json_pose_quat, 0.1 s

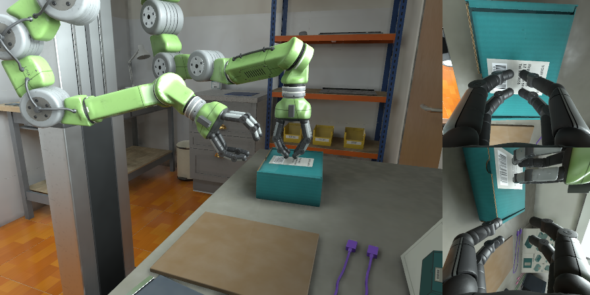R 494 -81 987, 86 7 -50, 50 4 87, 44, tips 18 -30 146, 18 30 147, -18 30 147, -18 -30 147. L 580 34 948, 3 0 -100, 100 8 3, 8, tips 18 12 146, 18 -12 147, -18 -12 147, -18 12 146. Base. Camera 714 -808 1189, -36 89 -27, 93 38 1
{"right": {"position": [0.494, -0.081, 0.987], "rotation": [0.338, 0.587, 0.636, 0.369], "gripper": 0.044, "thumb": [0.018, -0.030, 0.146], "index": [0.018, 0.030, 0.147], "middle": [-0.018, 0.030, 0.147], "ring": [-0.018, -0.030, 0.147]}, "left": {"position": [0.580, 0.034, 0.948], "rotation": [0.011, 0.678, 0.735, 0.011], "gripper": 0.008, "thumb": [0.018, 0.012, 0.146], "index": [0.018, -0.012, 0.147], "middle": [-0.018, -0.012, 0.147], "ring": [-0.018, 0.012, 0.146]}, "base": [0.000, 0.000, 0.000]}

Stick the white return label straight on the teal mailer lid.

{"right": {"position": [0.504, -0.119, 0.998], "rotation": [0.310, 0.603, 0.653, 0.336], "gripper": 0.053, "thumb": [0.018, -0.033, 0.146], "index": [0.018, 0.033, 0.147], "middle": [-0.018, 0.034, 0.147], "ring": [-0.018, -0.033, 0.147]}, "left": {"position": [0.581, 0.034, 0.932], "rotation": [0.009, 0.678, 0.735, 0.010], "thumb": [0.018, 0.012, 0.147], "index": [0.018, -0.012, 0.146], "middle": [-0.018, -0.012, 0.146]}}
